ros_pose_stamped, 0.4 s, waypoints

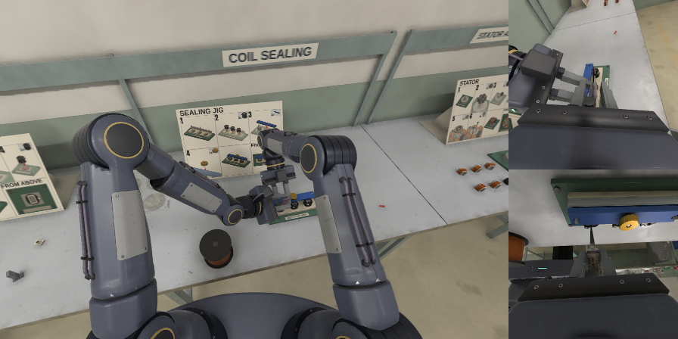R 463 -103 96, -69 -22 -69, 30 -95 0, 26. L 447 -102 124, 42 -78 -47, -90 -29 -32, 27. Base. Head 0 49. Camera 52 0 740, 66 0 -75, 0 -100 0
right_pose: {position: {x: 0.4634, y: -0.1027, z: 0.0961}, orientation: {x: 0.909, y: 0.142, z: -0.387, w: 0.060}}
right_gripper: {position: 0.0260}
left_pose: {position: {x: 0.4469, y: -0.1022, z: 0.1238}, orientation: {x: 0.643, y: -0.568, z: 0.481, w: 0.178}}
left_gripper: {position: 0.0266}
base: {forward: 0.0000, left: 0.0000, turn_left: 0.000}
head: {pan: 0.000, tilt: 0.852}

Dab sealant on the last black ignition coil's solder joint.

right_pose: {position: {x: 0.4634, y: -0.1026, z: 0.0959}, orientation: {x: 0.909, y: 0.142, z: -0.386, w: 0.060}}
right_gripper: {position: 0.0237}
left_pose: {position: {x: 0.4396, y: -0.0884, z: 0.1310}, orientation: {x: 0.642, y: -0.569, z: 0.482, w: 0.177}}
head: {pan: -0.003, tilt: 0.851}
